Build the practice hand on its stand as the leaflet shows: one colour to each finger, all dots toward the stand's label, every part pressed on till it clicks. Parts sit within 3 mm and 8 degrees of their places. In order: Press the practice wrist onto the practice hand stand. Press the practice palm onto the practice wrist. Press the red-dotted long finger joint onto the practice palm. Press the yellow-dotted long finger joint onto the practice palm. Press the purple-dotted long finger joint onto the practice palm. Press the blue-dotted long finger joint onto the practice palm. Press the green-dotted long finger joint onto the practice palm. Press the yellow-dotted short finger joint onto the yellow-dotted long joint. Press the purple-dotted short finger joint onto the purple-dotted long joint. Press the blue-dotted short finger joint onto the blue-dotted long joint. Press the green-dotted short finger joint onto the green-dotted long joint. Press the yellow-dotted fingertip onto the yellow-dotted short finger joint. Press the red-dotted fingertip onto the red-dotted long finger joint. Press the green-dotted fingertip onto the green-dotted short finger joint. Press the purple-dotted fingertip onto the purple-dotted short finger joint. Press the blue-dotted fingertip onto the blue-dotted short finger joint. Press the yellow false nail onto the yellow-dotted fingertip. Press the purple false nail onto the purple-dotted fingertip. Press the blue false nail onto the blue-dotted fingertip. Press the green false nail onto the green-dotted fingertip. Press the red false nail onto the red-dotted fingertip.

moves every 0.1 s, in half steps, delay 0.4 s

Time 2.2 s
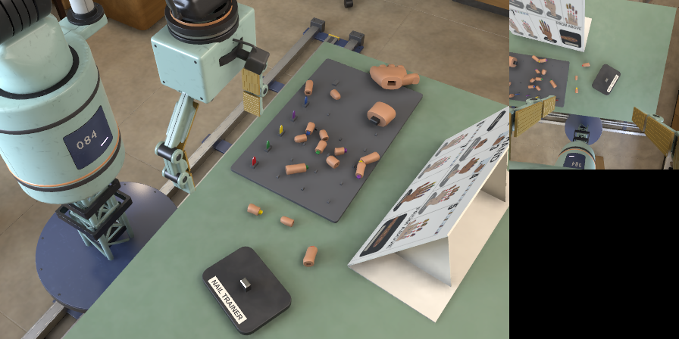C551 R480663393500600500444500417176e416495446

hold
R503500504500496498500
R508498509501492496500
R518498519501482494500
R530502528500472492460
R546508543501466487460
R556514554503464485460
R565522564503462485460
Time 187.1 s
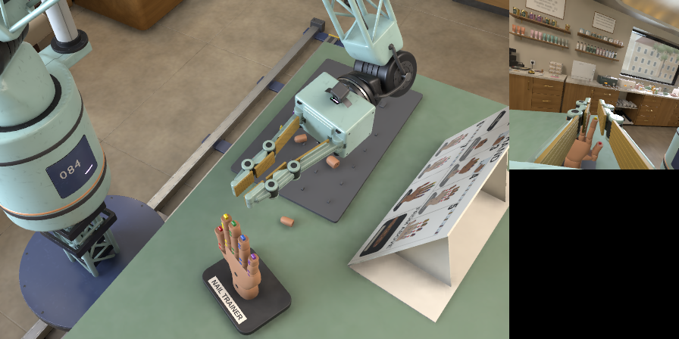C551 R493678387430517431429491570021e492560454

R541534600530480486500
R539536600530480486500
R541538600530480488500
R541542598530480488500
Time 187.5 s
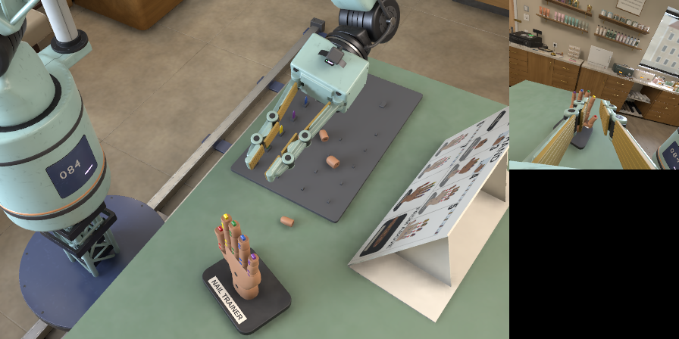C551 R500683406444537426417483554030e485551470

R543544595530482488500
R541546596532482487500
R542548593532480489500
R542552591532478489500
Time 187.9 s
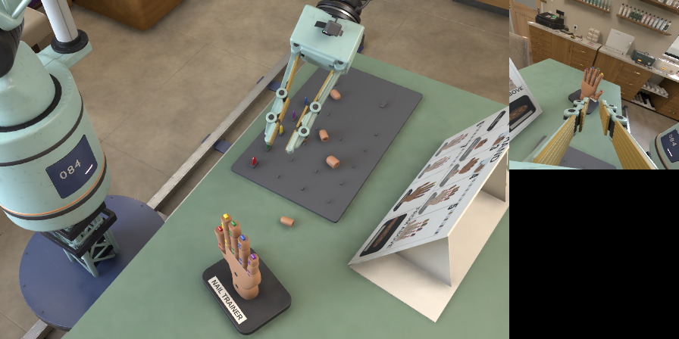C551 R508691427459554426409481537030e479545483

R541554589534478487500
R540556586534478485500
R539558578536476486500
R535558570536476486500
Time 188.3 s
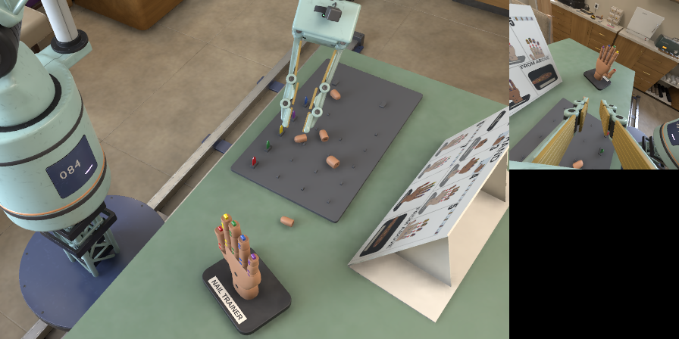C551 R517701447474569433404482519030e476543492

R532556557536476486500
R530556545536476486500
R525554532534476487500
R514538518527484490500
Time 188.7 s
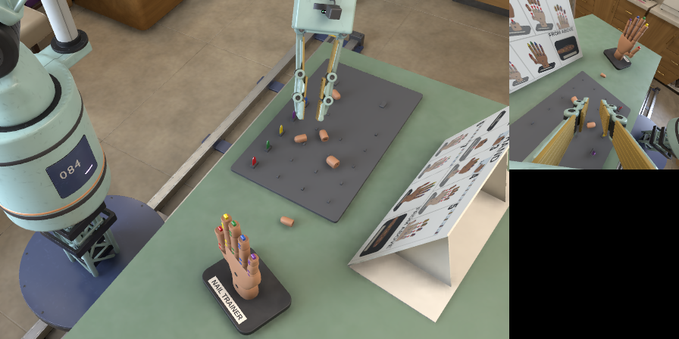C551 R525712464490583445401487499030e473541496

R506520507517492494500
R502506500509496496500
R502502498
hold
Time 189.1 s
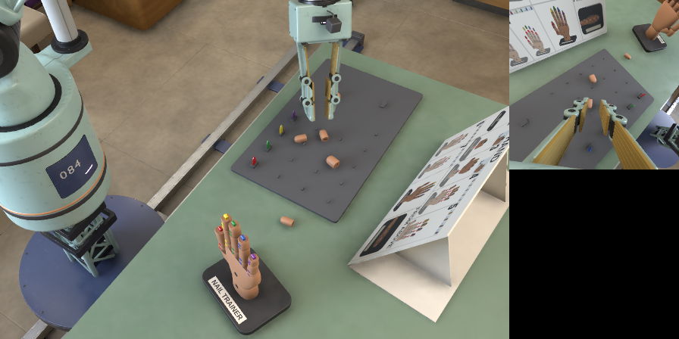C551 R530724473504593462402497481030e473541492

hold
hold
R503518495502500500500
R504534489504502501500
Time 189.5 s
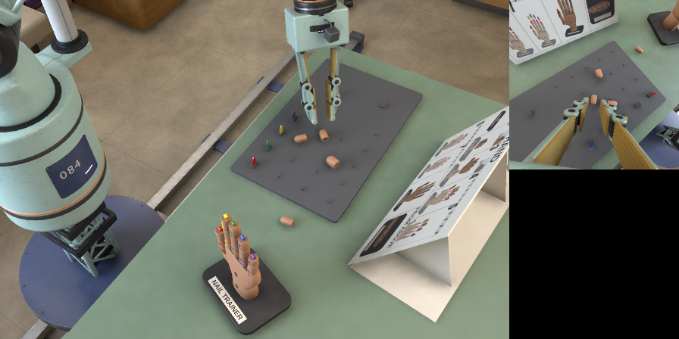C551 R531725474507594467402500479030e473540491

R505542487
R504534489
R503522493
R501516494
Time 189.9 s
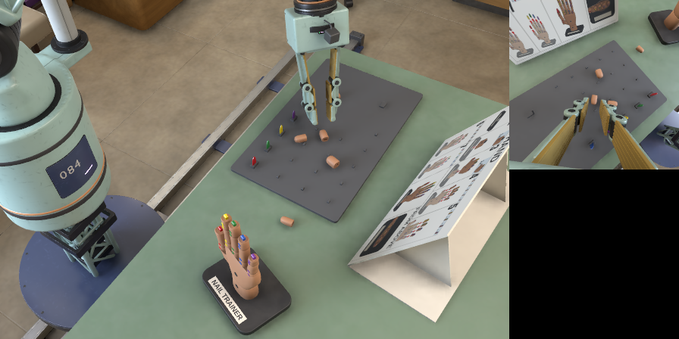C551 R531727473507595468402500479030e475542489

R500506498
R500504498
hold
R500502500
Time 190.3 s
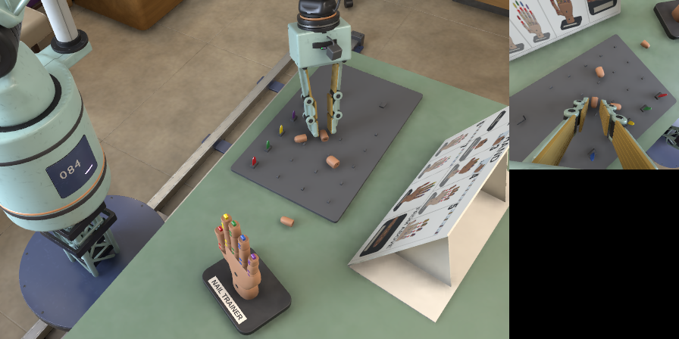C551 R532734471506595469402500480030e479546488

hold
R500500500500500500478
hold
hold
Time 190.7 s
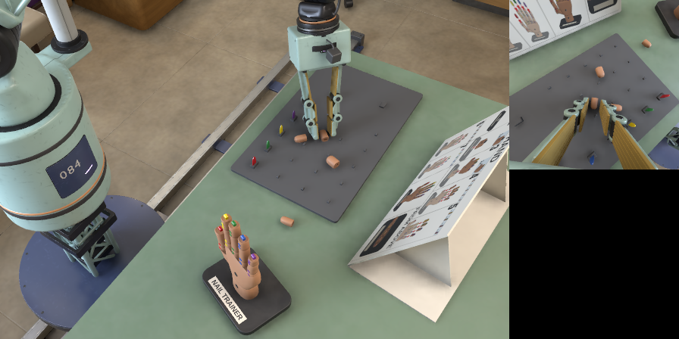C551 R532735470506595470402500480030e480546488

hold
hold
hold
hold
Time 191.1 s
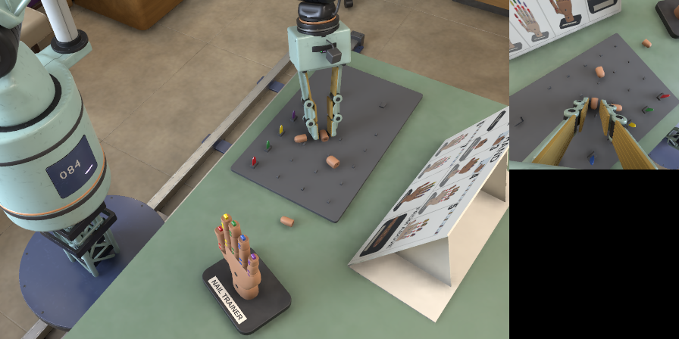C551 R532735471506595470402500480019e480546488

hold
R500494500
R500486500500498502500
R500478498503496505500
R499478496504492509500
R497486495507488515500
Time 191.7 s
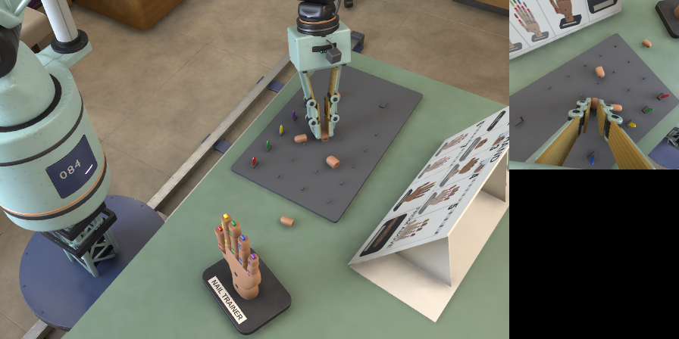C551 R532735471506595470402500480016e479546488

R496492493510484518500
R496496491511484522500
R496496491513482524500
R494496489514480526500
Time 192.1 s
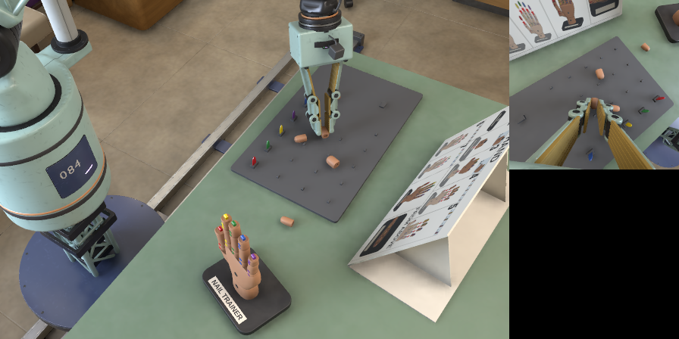C551 R532730470504596472403496475016e477543485

R493496485516478527500
R493496485516478527500
R490496482516476529500
R490496480516476529500
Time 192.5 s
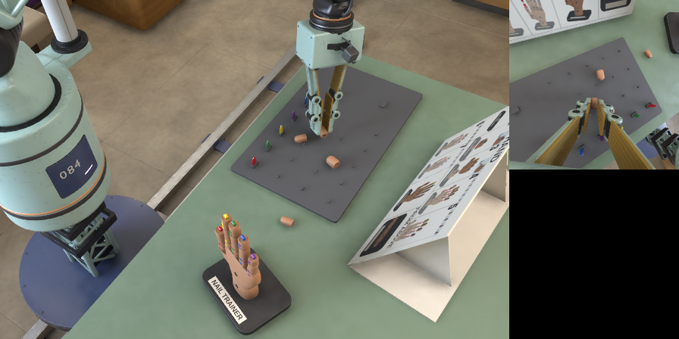C551 R531729468492597479409484462016e480545480

R489498478514476530500
R489500478514476530500
R489500476514476530500
R488502474514476530500
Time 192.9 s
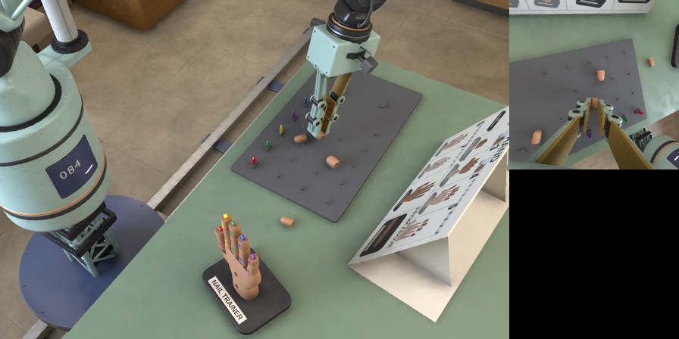C551 R529728465476596487421472445016e484550473

R488500474514476530500
R486502474512476530500
R486502472512476530500
R488504472512474530500
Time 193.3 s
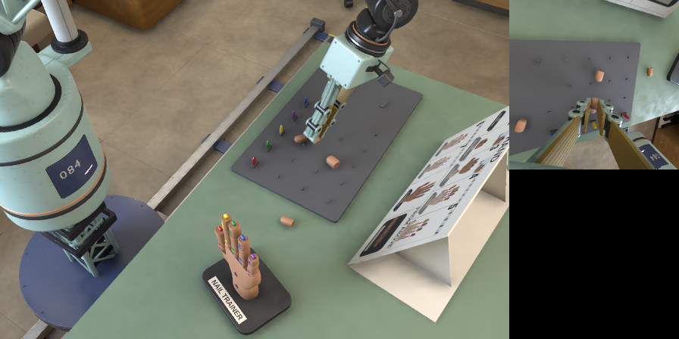C551 R527728460459591491439465429016e491558467

R488504474512474530500
R488506474512474530500
R488506474512474530500
R486506474513474532500
